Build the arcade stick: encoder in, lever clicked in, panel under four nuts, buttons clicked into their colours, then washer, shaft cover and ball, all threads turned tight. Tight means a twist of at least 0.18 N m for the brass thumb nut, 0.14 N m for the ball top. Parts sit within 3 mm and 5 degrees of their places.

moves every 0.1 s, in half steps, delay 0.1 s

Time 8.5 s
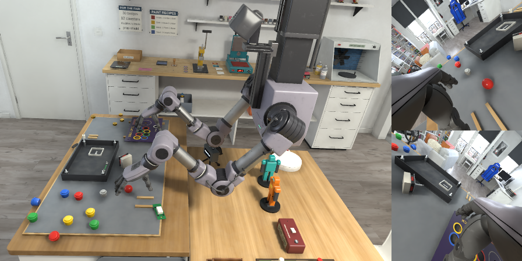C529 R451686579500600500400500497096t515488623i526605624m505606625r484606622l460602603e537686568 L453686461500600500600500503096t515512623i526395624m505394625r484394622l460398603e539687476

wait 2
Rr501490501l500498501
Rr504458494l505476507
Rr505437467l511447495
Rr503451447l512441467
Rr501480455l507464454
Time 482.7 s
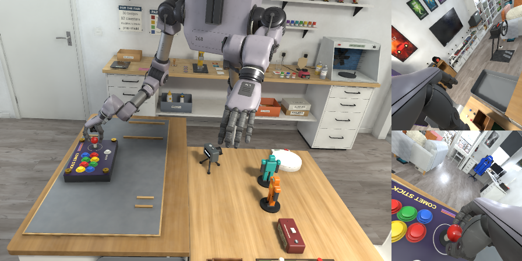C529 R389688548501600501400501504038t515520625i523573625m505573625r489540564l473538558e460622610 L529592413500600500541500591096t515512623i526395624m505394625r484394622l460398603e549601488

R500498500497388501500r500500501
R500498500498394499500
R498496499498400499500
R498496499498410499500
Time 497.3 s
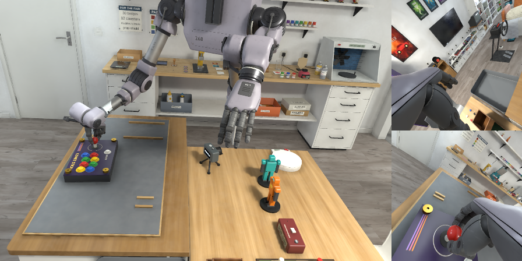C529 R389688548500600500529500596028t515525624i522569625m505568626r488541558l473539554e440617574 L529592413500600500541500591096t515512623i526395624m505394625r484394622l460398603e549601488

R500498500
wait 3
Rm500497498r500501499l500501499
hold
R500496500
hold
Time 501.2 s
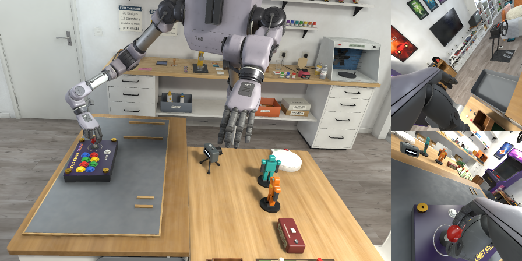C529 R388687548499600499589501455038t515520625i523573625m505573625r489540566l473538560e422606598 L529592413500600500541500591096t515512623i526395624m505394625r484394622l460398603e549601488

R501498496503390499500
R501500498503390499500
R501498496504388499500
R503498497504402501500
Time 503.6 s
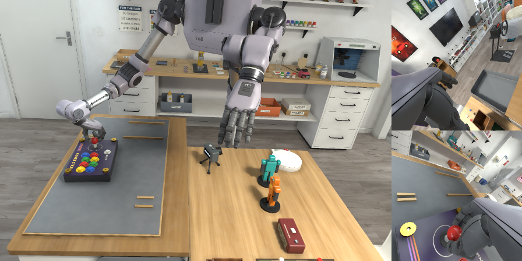C529 R389688548500600500577500563029t515525624i522569625m505569625r489540563l473538557e431612573 L529592413500600500541500591096t515512623i526395624m505394625r484394622l460398603e549601488

R500498500500546500500l500500498
R500500500500574500500r500501497l500500498
R499500502500598500500
R499498502498608499500l500501498
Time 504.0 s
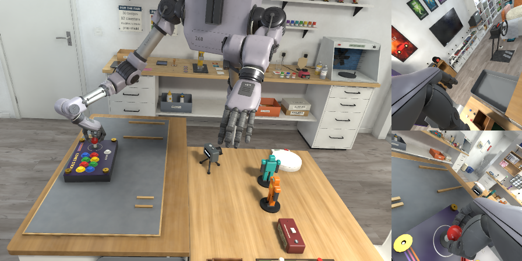C529 R388688548499600501597500525028t515525624i522569625m505568625r488541559l473538554e425609582 L529591413500600500541500591096t515512623i526395624m505394625r484394622l460398603e549601488

R500498500498608499500
R500500500498608499500
R500500500498608499500
R500498500497612501500
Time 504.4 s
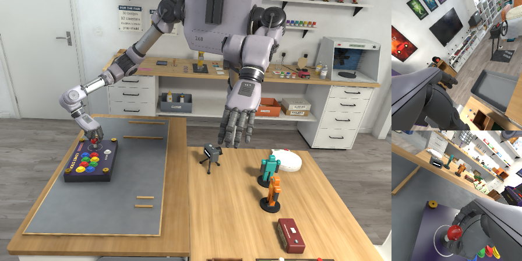C529 R389688548500600501585501447028t515525624i522569625m505569625r488541559l473539553e422604606 L529591413500600500541500591096t515512623i526395624m505394625r484394622l460398603e549601488

R502498501497610501500
R502500501497600501500
R500500500497592501500
R500500500497586501500
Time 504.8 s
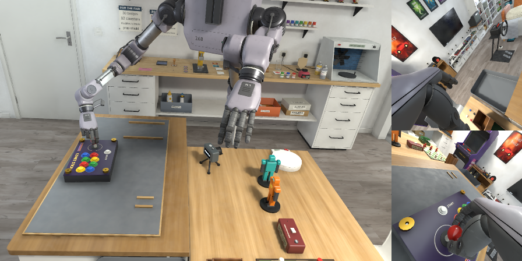C529 R389688548500600502531501405028t515525624i522569625m505569625r488541559l473539553e425600622 L529592413500600500541500591096t515512623i526395624m505394625r484394622l460398603e549601488

R500500500497582501500
R500498500499578504500
R501498498499580504500
R501498498499582504500
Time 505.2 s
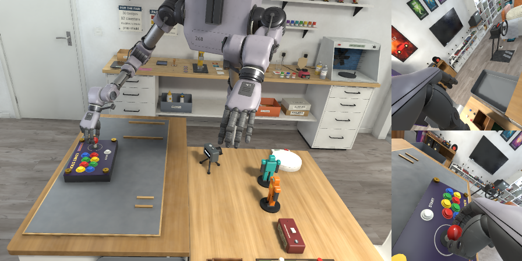C529 R389688548501600501463501407028t515526624i522569625m505569625r488541559l473539553e440605631 L529591413500600500541500591096t515512623i526395624m505394625r484394622l460398603e549601488

R501498498501584503500
R501500498501594503500
R499500497501606503500
R498498499501610503500
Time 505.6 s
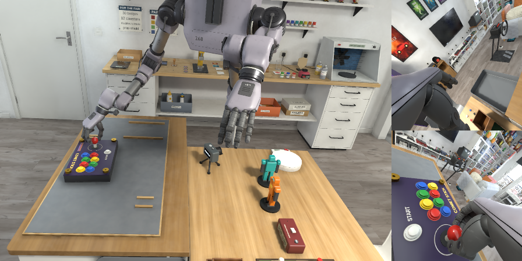C529 R389688548501600500418501442028t515526624i522569625m505569625r488541559l473539553e451613627 L529592413500600500541500591096t515512623i526395624m505394625r484394622l460398603e549601488

R498498499501610503500
R498498499501610503500
R498498499504610501500
R498498499504612501500
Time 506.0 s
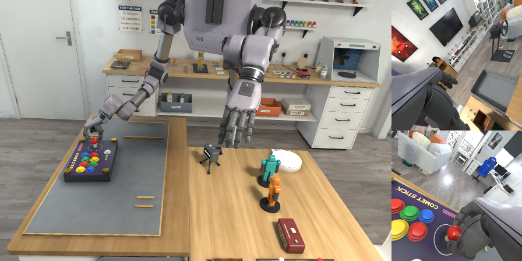C529 R389688548501600498402501520028t515525624i522569625m505568625r488541559l473539553e459622609 L529592413500600500541500591096t515512623i526395624m505394625r484394622l460398603e549601488

R498498499504612501500
R500498500503612499500
R498498499503610499500
R498498499503608499500
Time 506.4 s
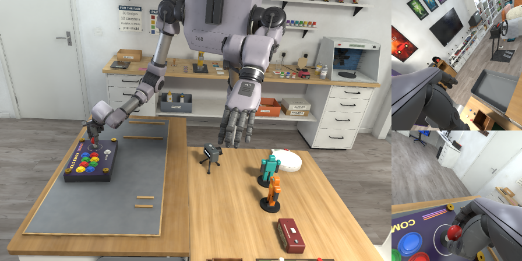C529 R389688547500600499457501590028t515525624i522569625m505568625r488541559l473539553e451622583 L529591413500600500541500591096t515512623i526395624m505394625r484394622l460398603e549601488

R500496500503606499500
R500496500503588499500
R500496500503558499500
R500496500501530498500
